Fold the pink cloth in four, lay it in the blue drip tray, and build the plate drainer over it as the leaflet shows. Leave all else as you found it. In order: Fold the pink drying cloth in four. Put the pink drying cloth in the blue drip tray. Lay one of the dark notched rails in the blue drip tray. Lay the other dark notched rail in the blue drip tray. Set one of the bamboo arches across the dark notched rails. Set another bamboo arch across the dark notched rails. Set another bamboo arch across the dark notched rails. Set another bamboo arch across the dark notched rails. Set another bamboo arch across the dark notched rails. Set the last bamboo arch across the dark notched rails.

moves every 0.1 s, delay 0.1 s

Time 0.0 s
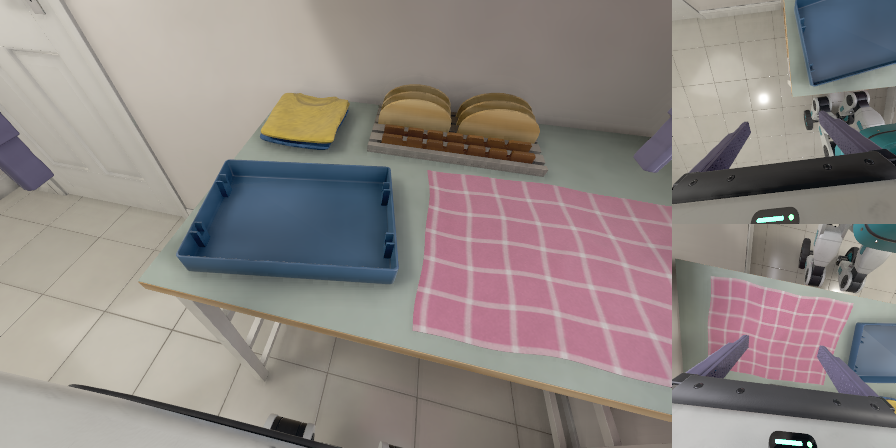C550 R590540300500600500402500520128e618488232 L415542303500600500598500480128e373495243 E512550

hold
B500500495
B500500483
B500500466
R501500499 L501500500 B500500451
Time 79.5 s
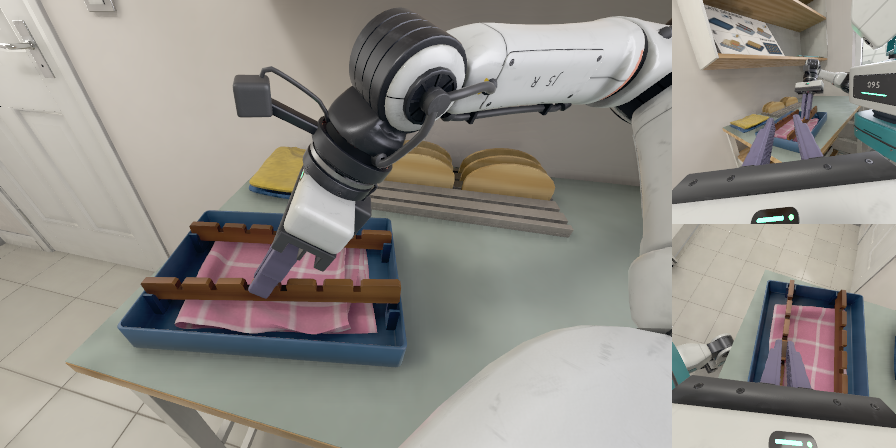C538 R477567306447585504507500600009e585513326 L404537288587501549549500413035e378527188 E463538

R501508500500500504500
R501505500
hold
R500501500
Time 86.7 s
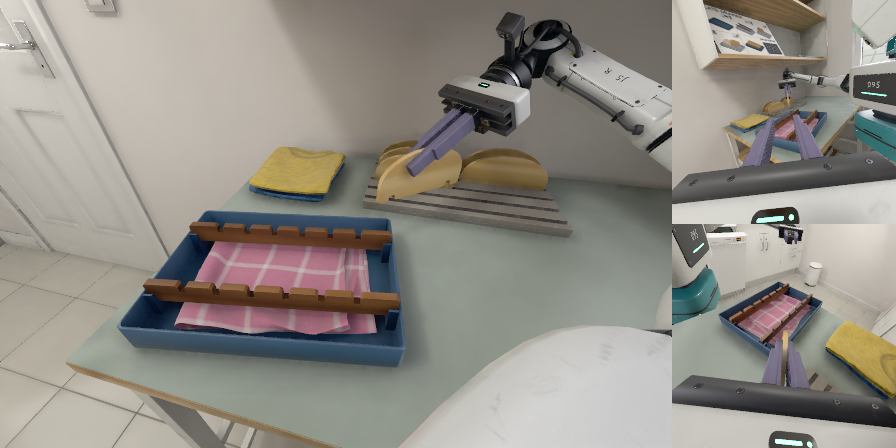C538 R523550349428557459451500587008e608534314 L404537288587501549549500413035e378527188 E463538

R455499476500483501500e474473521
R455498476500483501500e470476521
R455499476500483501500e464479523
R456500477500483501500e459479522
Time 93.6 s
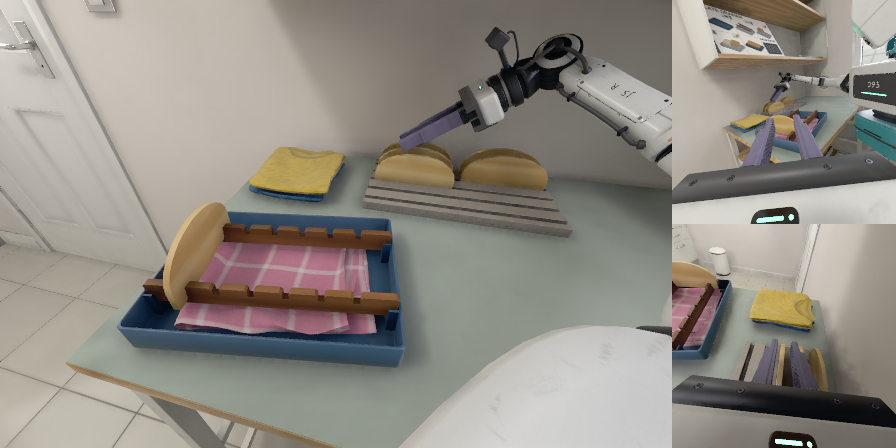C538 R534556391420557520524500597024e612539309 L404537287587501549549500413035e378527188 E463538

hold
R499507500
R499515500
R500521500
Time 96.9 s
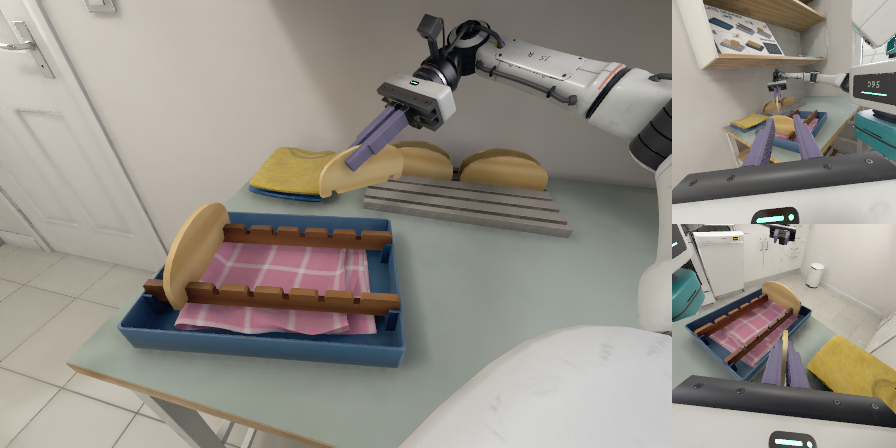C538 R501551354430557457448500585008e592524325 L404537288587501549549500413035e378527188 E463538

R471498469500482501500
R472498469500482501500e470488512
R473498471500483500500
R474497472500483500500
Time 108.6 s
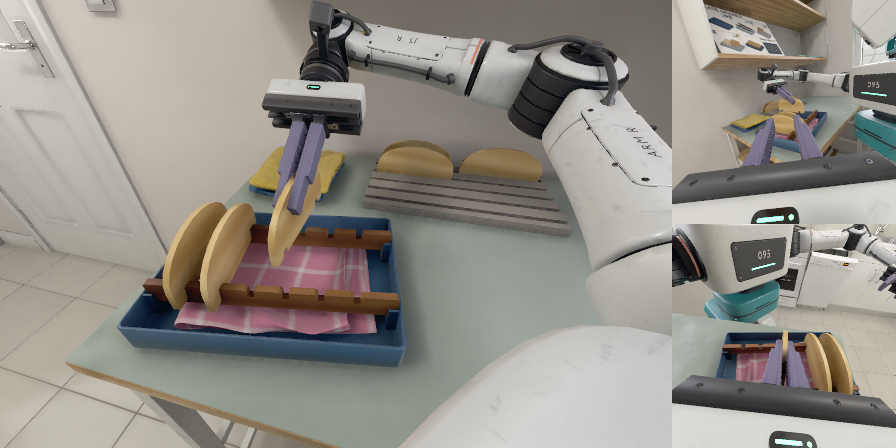C538 R481548316484557420402500520008e555518335 L404537288587501549549500413035e378527188 E463538

R481511488500491500500
R491514494500496500500
R497510498
hold
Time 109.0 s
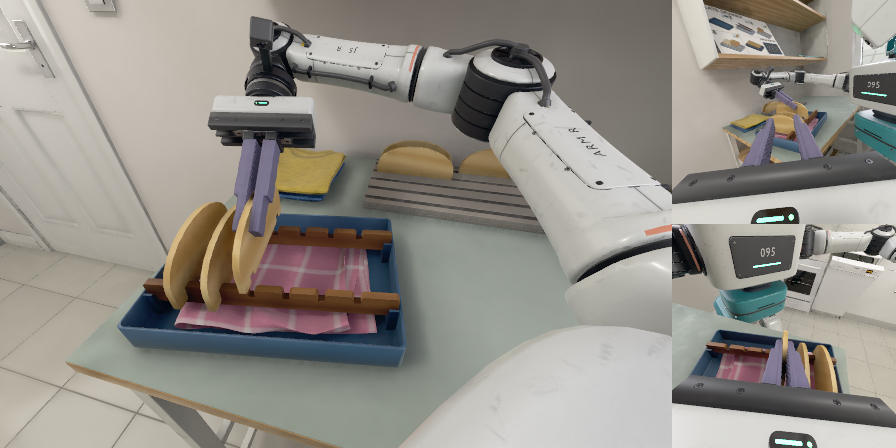C538 R474553312494557418400500508008e546520336 L404537287587501549549500413035e378527188 E463538

hold
hold
R501505500501500500500
R501510500
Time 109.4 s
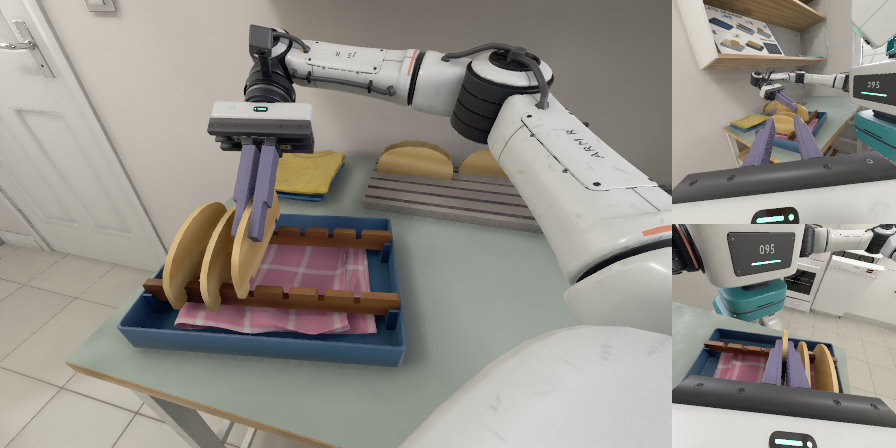C538 R474554312494558419400500508008e547520336 L404537288587501549549500413035e378527188 E463538

R500512501e500503501
R500512501e501500500
R500511500e500503501
R500510500e501504501
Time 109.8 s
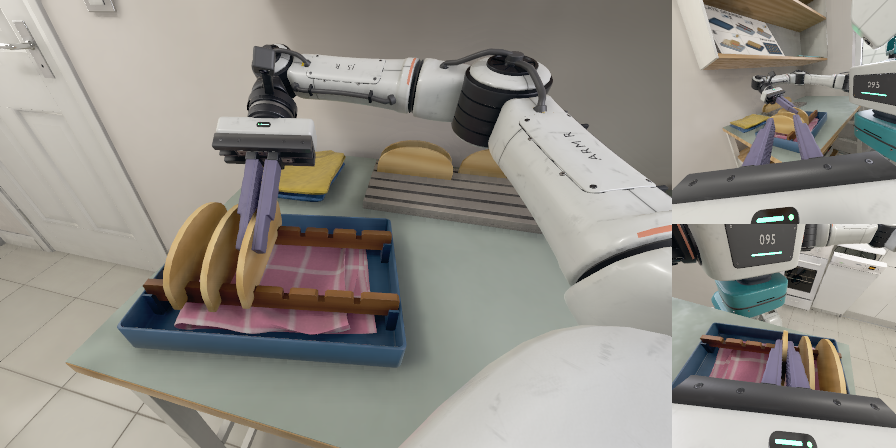C538 R474559312494558418400500508008e547522336 L404537288587501549549500413035e378527188 E463538

R500507500
hold
hold
R500501500500500500516
hold
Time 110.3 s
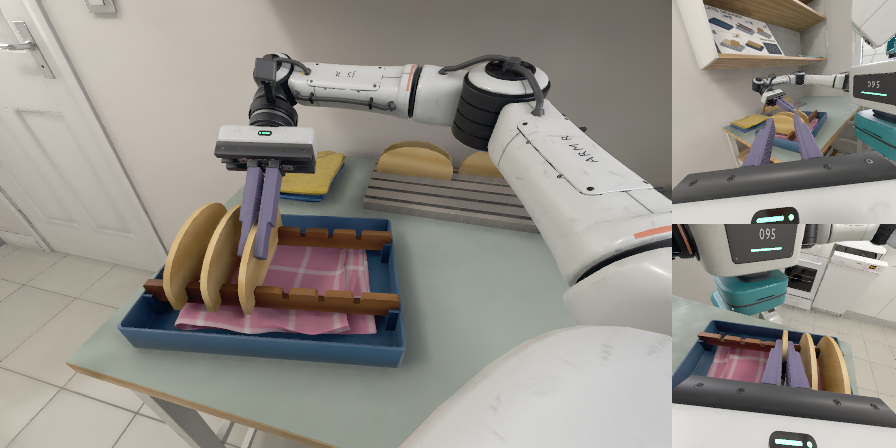C538 R474561312494558418400500508008e547523336 L404537288587501549549500413035e378527188 E463538

hold
hold
hold
hold
R500493500
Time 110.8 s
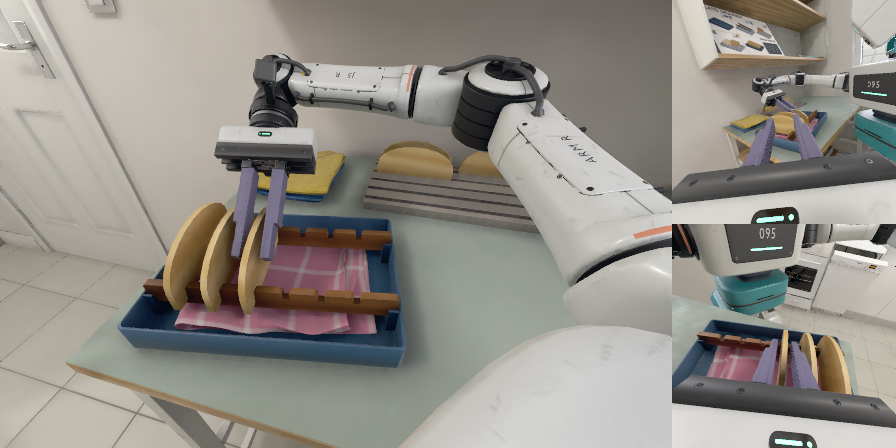C538 R474561312494558419400500508024e548523336 L404537288587501549549500413035e378527188 E463538

R500480500
R501471501500502500500
R504468502500505500500
R507474504499510500500
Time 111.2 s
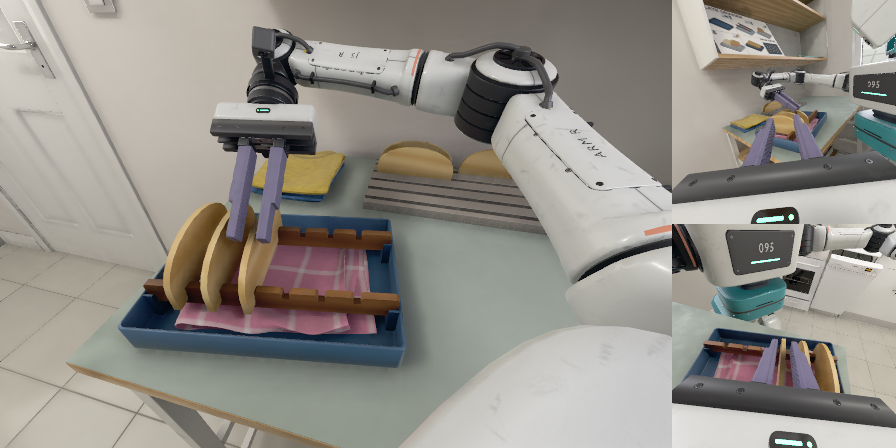C538 R475550312490558419401500512024e550519336 L404537287587501549549500413035e378527188 E463538

R509487506499515501500
R511496509499518501500e541500497
R512499511498518501500e543502494
R515500515498518501500
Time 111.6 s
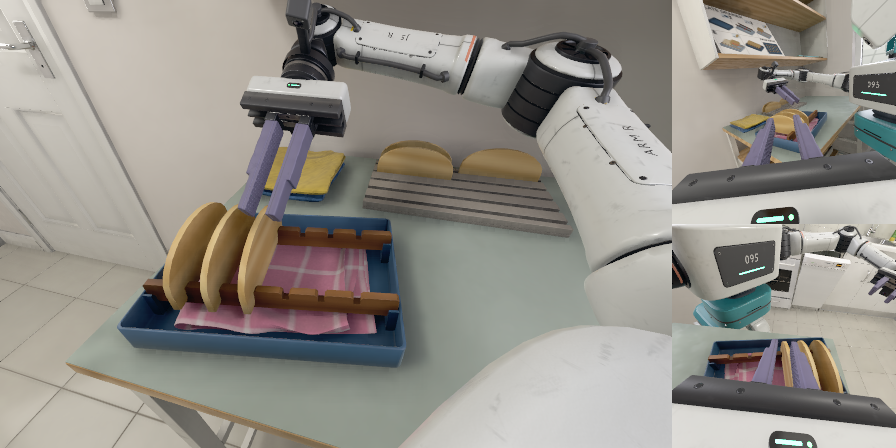C538 R480546316470556423407499536024e567519334 L404537287587501549549500413035e378527188 E463538

R518500522499518500500
R522501529499518500500
R525502535500518500500
R528502540500518500500
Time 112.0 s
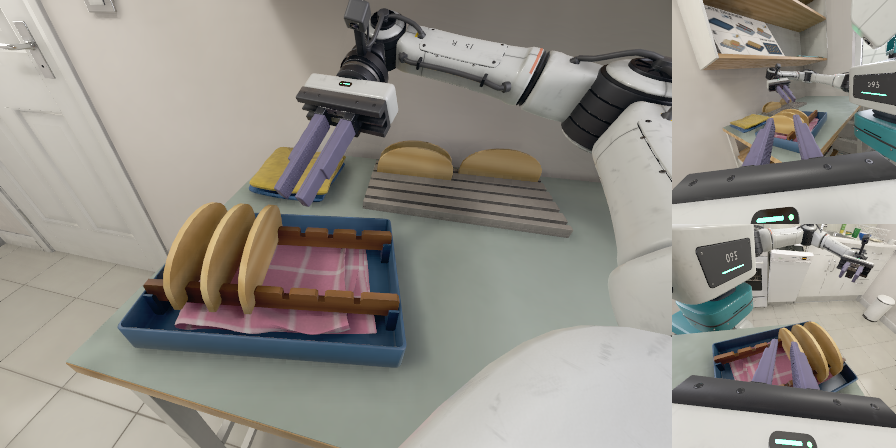C538 R489547328449555434421500561024e584523329 L404537287587501549549500413035e378527188 E463538

R529502543500518500500
R530503545500517499500e521506489
R530504545500515499500e515504491
R530504545501514499500e510503494
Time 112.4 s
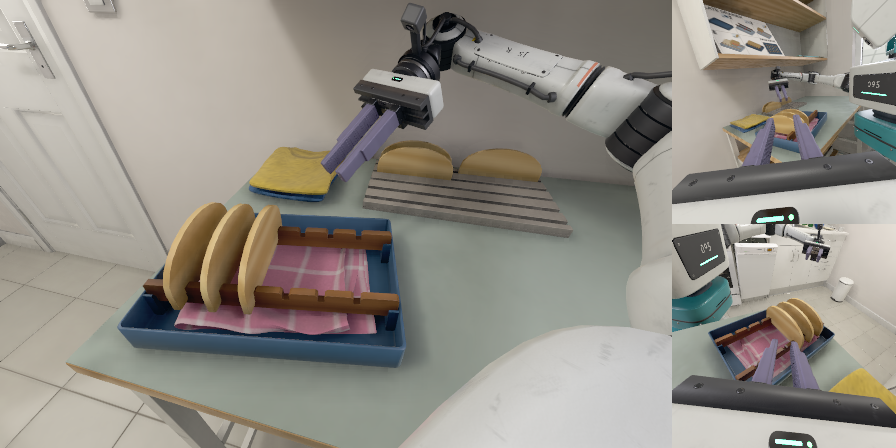C538 R502548348434555449439500579024e593526325 L404537288587501549549500413035e378527188 E463538

R530504546501514499500e507502495
R530504546500515499500
R530504547500515499500
R530504547501516499500
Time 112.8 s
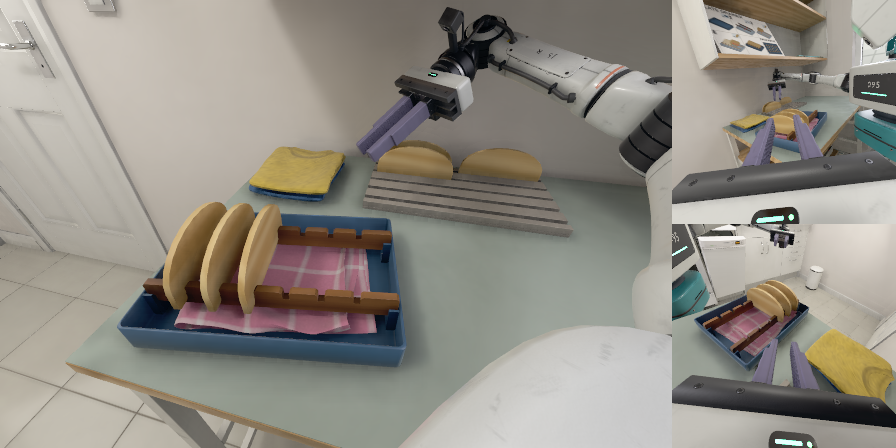C538 R516549368424556465459500591024e595527324 L404537288587501549549500413035e378527188 E463538

R530504546501517499500
R529505544501518499500
R525506541500518499500
R521506535500519499500
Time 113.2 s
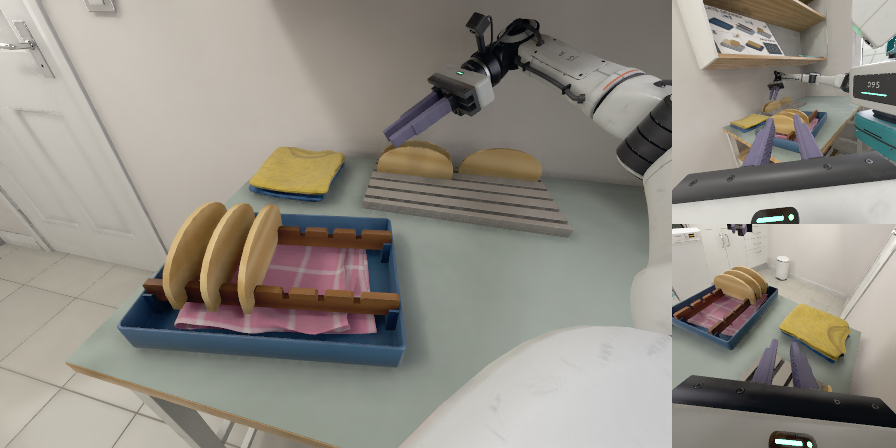C538 R529552388419557487484501599024e595528324 L404537288587501549549500413035e378527188 E463538

R516505527501519499500
R513505521501518500500
R510506517500518500500
R507505512500516499500
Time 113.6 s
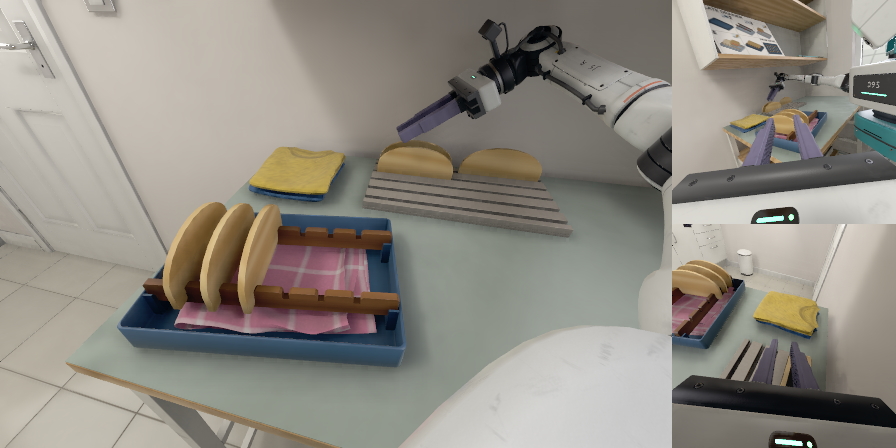C538 R535554398419557510512501599024e602531319 L404537287587501549549500413035e378527188 E463538

R505503508500512500500
R504502505500507500500
R502501502500503500500
R500500501
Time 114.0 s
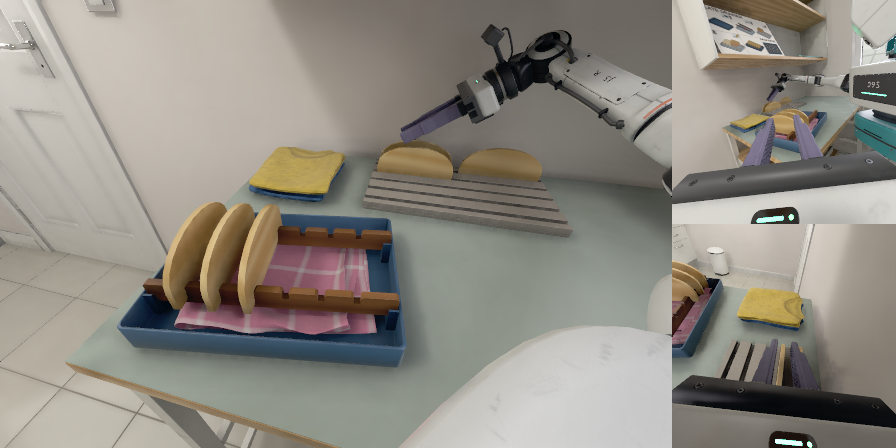C538 R537555400421558520524500597024e606534315 L404537288587501549549500413035e378527188 E463538

hold
hold
R500508499
R500516500
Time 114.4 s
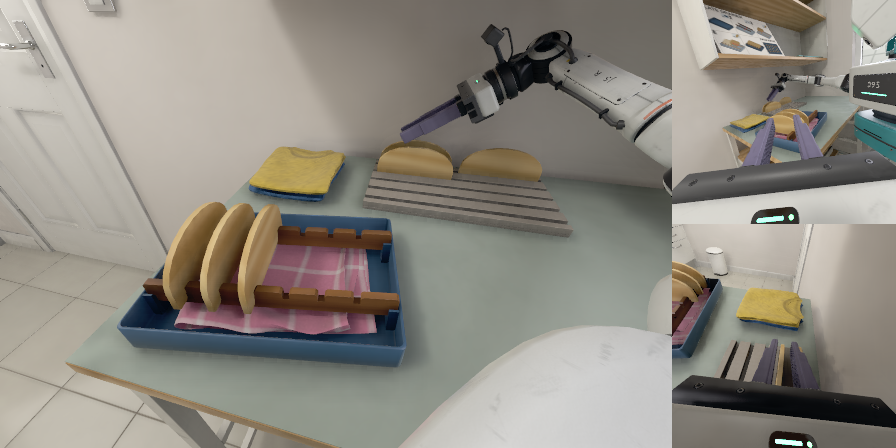C538 R537556400421557520524500597024e606534315 L404537288587501549549500413035e378527188 E463538

R500522500
R500523500
R500520500501500500500
R500516500
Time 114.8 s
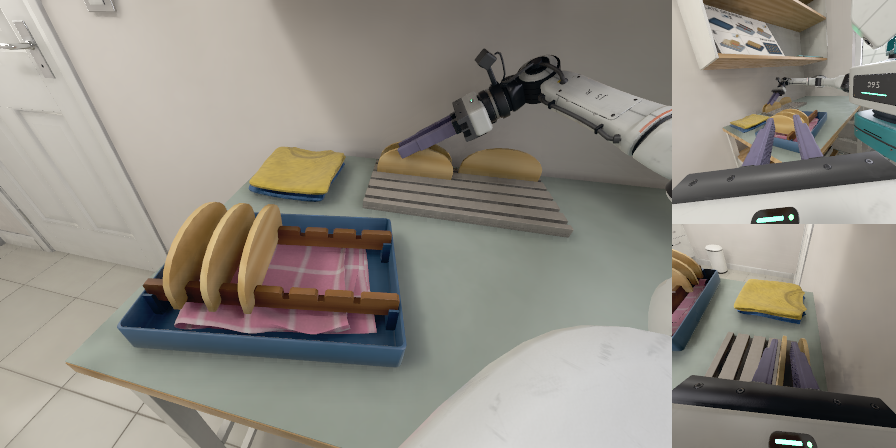C538 R537566400421557520524500597024e607536314 L404537288587501549549500413035e378527188 E463538

R500509500
hold
hold
R500499500500500500477
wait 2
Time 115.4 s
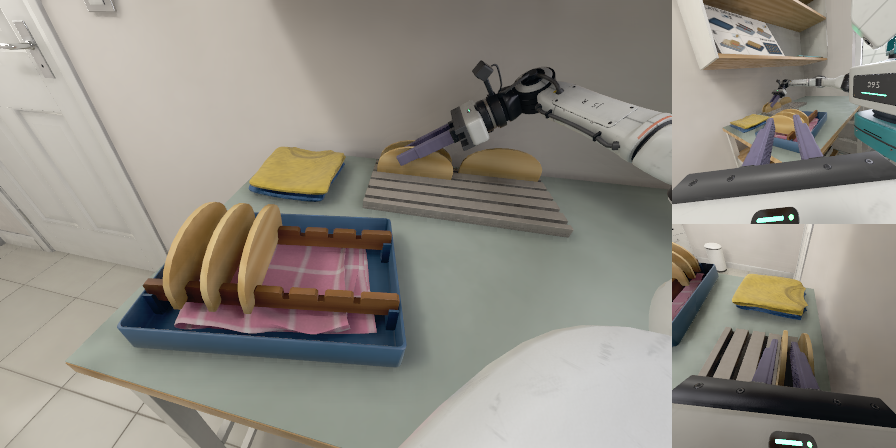C538 R537568400421557520524500597024e608536314 L404537288587501549549500413035e378527188 E463538

hold
hold
hold
R500498500
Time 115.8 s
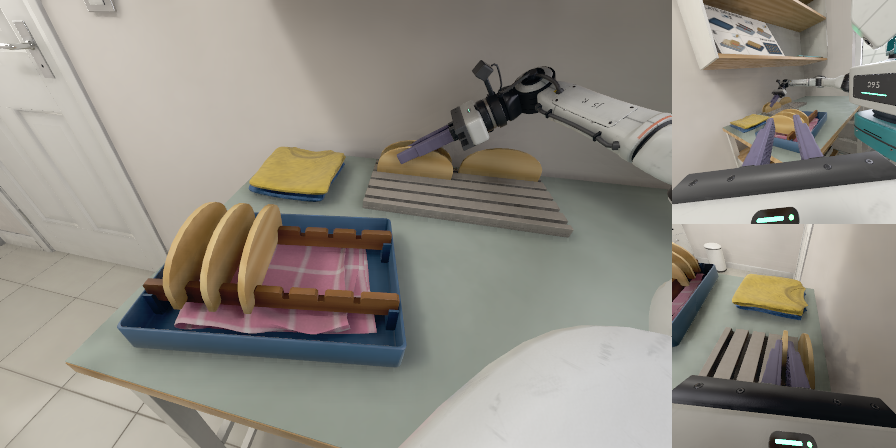C538 R537568400421557520525500597008e608536314 L404537287587501549549500413035e378527188 E463538

R500489500
R498479498500499500500
R494478490500494500500
R489482480500489500500
